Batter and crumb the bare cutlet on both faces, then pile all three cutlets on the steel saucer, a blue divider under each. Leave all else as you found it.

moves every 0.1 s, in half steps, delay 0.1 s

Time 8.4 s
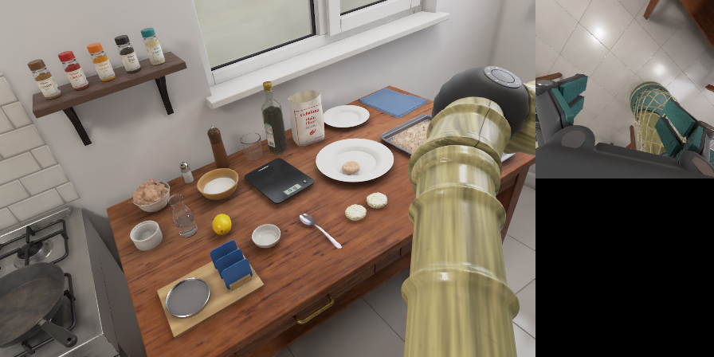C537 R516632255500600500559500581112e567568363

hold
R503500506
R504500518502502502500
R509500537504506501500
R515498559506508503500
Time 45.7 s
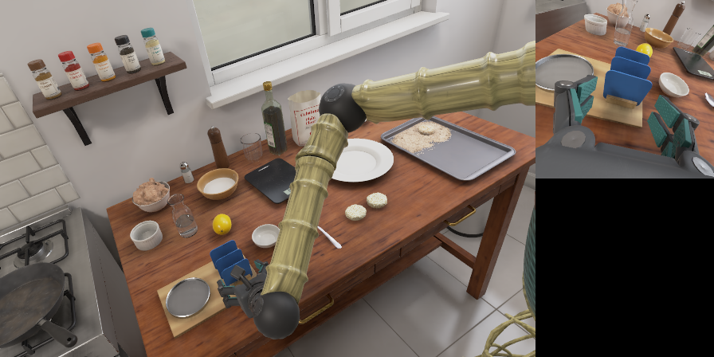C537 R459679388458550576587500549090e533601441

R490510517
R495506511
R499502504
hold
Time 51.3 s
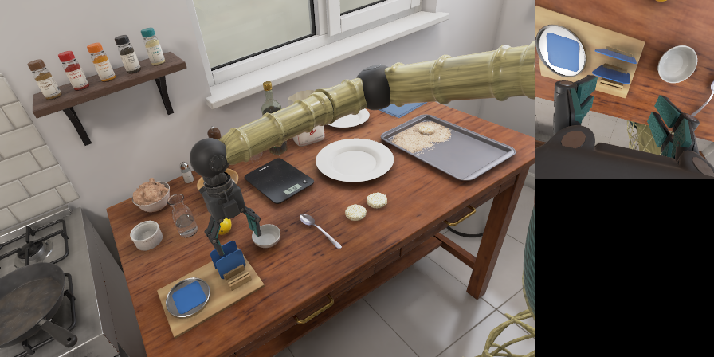C537 R461661407506599489587501549091e561605473

R606508553504500499500e597500562
R607508553504500499500e598498558
R606508555504500501500e602496554
R606510555504500501500e603492549
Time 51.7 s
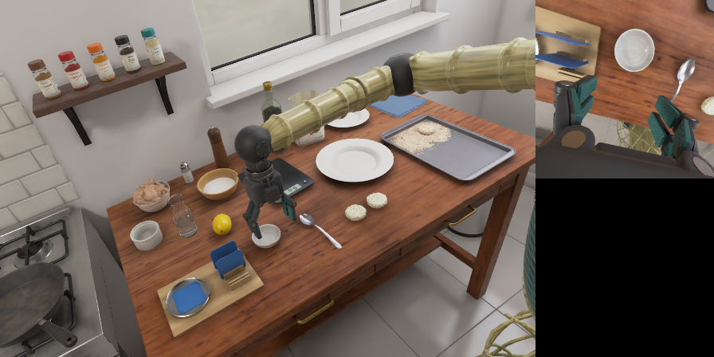C537 R484663418504600492587501549091e583605488

R606508555504500499500e606490545
R606508553504500499500e608486541
R604508553504500499500e611484536
R606510553504500499497e613482530
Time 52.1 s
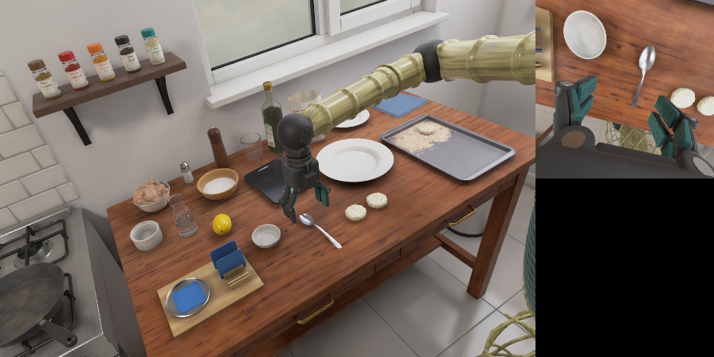C537 R507664430502600495587501549091e607602498

R601518552504500501500e614482524
R597530550504500501492e609484516
R586546544504500499500e596490510
R571558535502500500496e581498504
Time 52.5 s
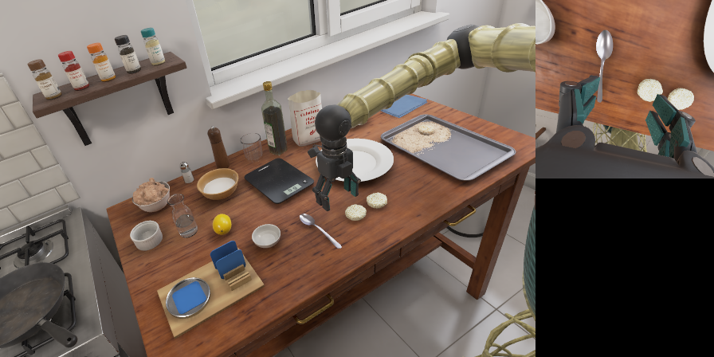C537 R529668442500600498587501549082e632599503

R550548526502500500500e557500501
R532532516502500500500e536502499
R515514506
hold
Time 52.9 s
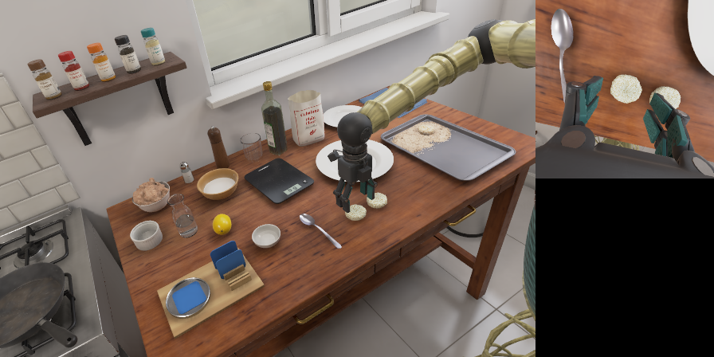C537 R541678448500600500587500549078e645598504

hold
R498500498
hold
hold
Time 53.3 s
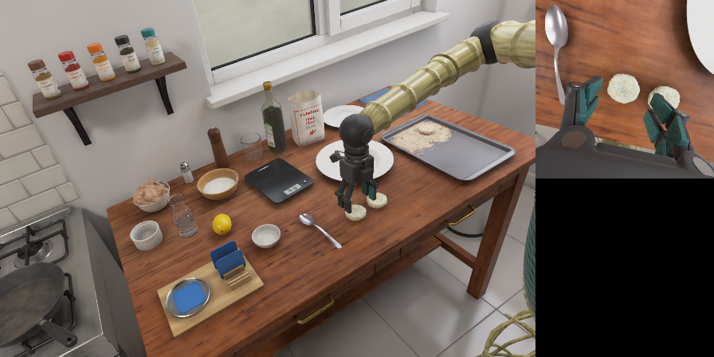C537 R542679448500600500587500549078e646598504

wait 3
R496512499500500500497
R496526501500500500496
R496538501
R498542500
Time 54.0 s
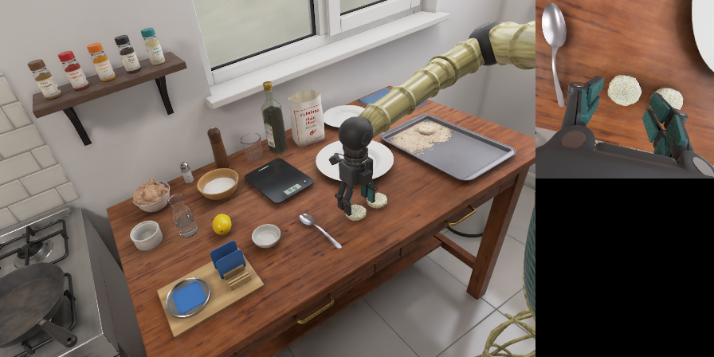C537 R541682448500600500587500549074e645600503

R500534498
R500522498
hold
R500502498
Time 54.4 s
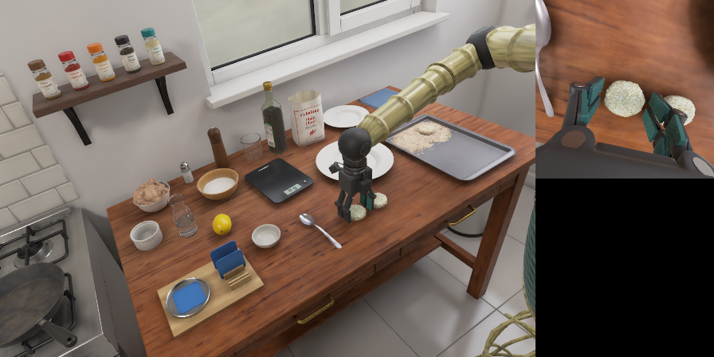C537 R541689448500600500587500549074e643602503

R500498500500500500481
hold
hold
R500500498
hold
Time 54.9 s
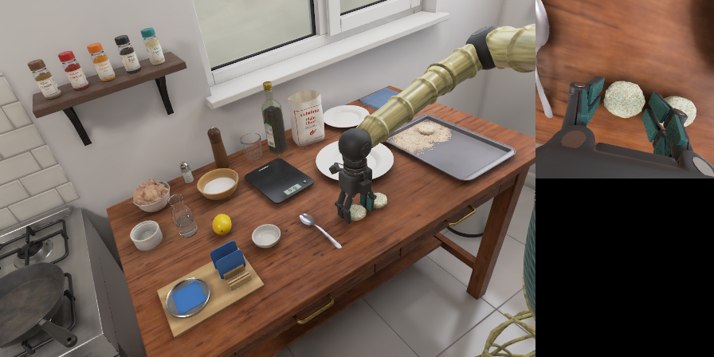C537 R541689448500600500587500549074e643602503

hold
hold
hold
R500498498
R500490498
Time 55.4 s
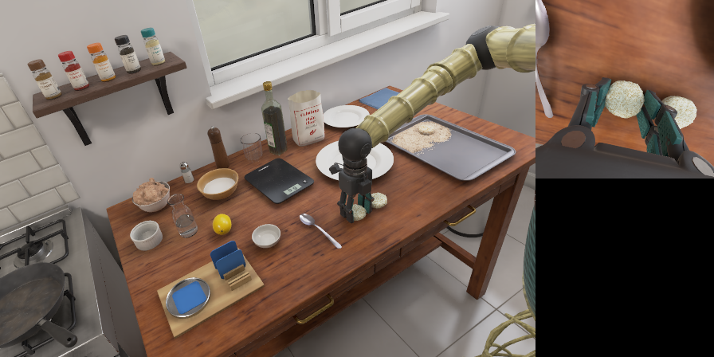C537 R541689448500600500587500549055e643602503

R500480500e504498499
R500468500e506494501
R500458500e504486503
R498462500
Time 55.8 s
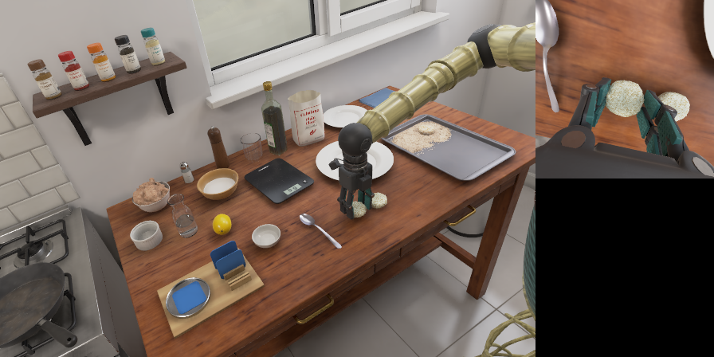C537 R541684448500600500587500549055e644601503

R500474498
R500486498
hold
hold
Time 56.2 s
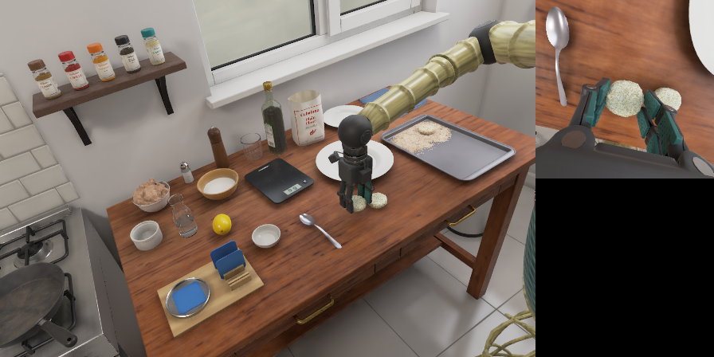C537 R541679448500600500587500549055e645599504

hold
R489488493
R474472487
R455452476
R435438466e429504497
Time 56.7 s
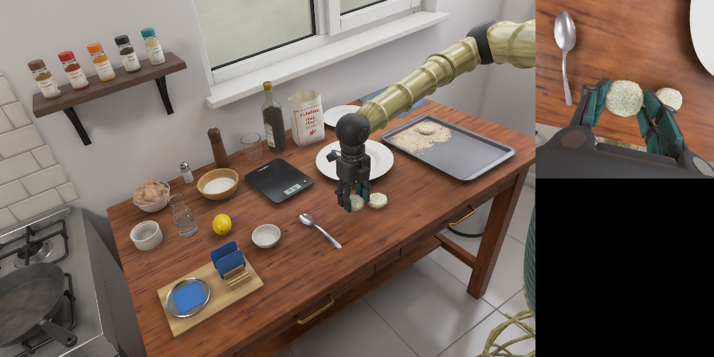C537 R538677447500600500587500549055e642598504

R418446458e408512491
R409466451e393514485
R398482446e382518477
R394494445e381520469
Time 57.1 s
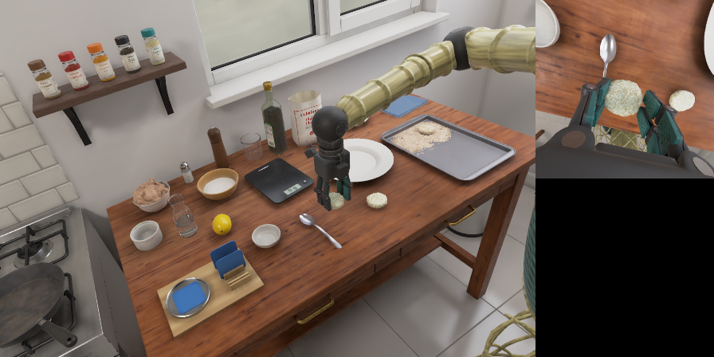C537 R522666439500600500587500549055e623600502

R394500443e384522462
R396500443e388518458
R394500445e389512454
R394498445e393510449
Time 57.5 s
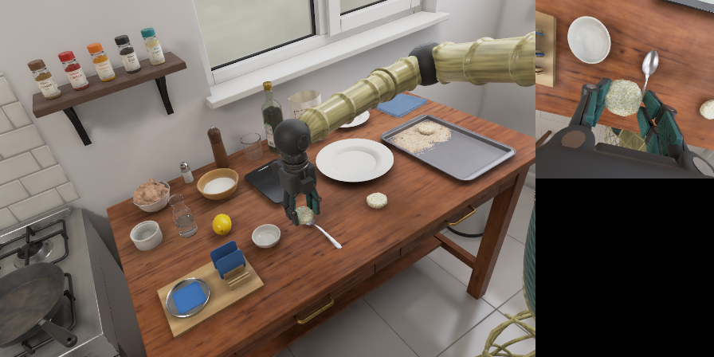C537 R498665427501600499587500548055e597604494

R394500443e396508445
R394500445e402506440
R394498445e403502436
R394498445e407502431
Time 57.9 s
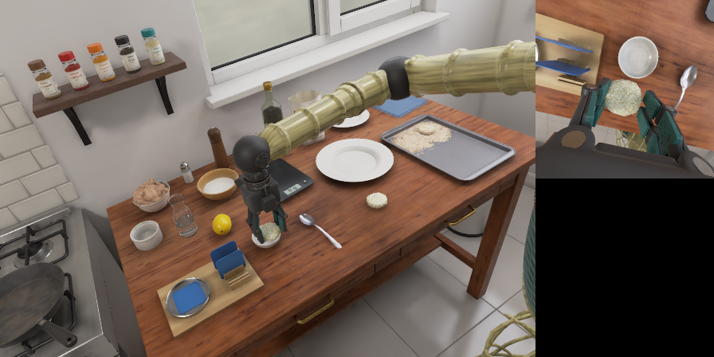C537 R475665415501600500587499549055e574606482

R394500445e412500428
R394500445e412494422
R394502445e415492418
R396506447e420496413
